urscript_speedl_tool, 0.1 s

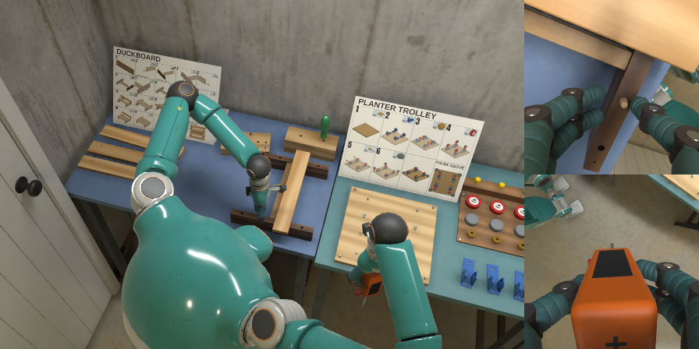R 245 1091 488, 2 100 2, 96 -3 27, 35, tips 0 -25 144, 12 27 146, -12 28 146. L -15 1402 867, 1 100 -2, 5 -2 -100, 23, tips 0 26 150, 12 -14 147, -12 -14 147. Base. Camera 1483, -1 81 59, 100 1 0

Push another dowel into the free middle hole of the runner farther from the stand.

speedl(in_tool([0.000, 0.000, 0.000, 0.00, 0.00, 0.00]), a=5) # right
rq_move(214) # right
set_thumb([0.000, 0.000, 0.000]) # right
set_index([0.000, 0.000, 0.000]) # right
set_middle([0.000, 0.000, 0.000]) # right
speedl(in_tool([0.003, 0.000, -0.045, 0.00, 0.00, 0.00]), a=5) # left
rq_move(229) # left
set_thumb([0.000, -0.015, -0.009]) # left
set_index([0.000, 0.000, 0.000]) # left
set_middle([0.000, 0.000, 0.000]) # left
set_base([-0.003, -0.001, 0.00])
